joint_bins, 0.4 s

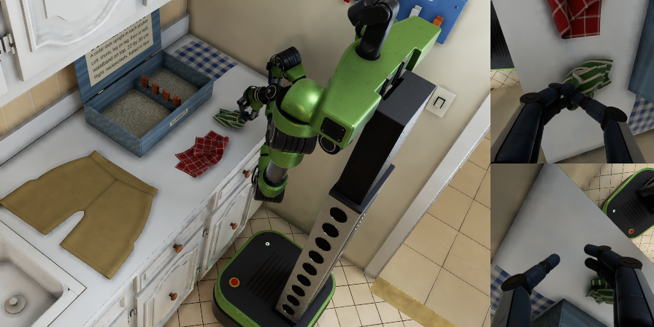R joints 9 -7 134 158 87 26, 430 -324 109, 5 -5 -100, -75 66 -7, 36, tips 0 -27 145, 12 26 147, -12 26 147. L joints -57 6 111 -40 -79 -136, 425 -127 87, 25 -2 -97, 96 -11 25, 0, tips 0 5 143, 12 -6 145, -12 -5 145. Torso joints 667. Base. Camera -259 1169 1539, 28 -58 -77, -79 -59 15

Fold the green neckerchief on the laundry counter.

128 128 128 128 128 128 73 128 128 128 128 128 128 128 128 128 113 112 128 112 135 151 0 128 128 128 128 128 128 128 128 128 128 128 128 128
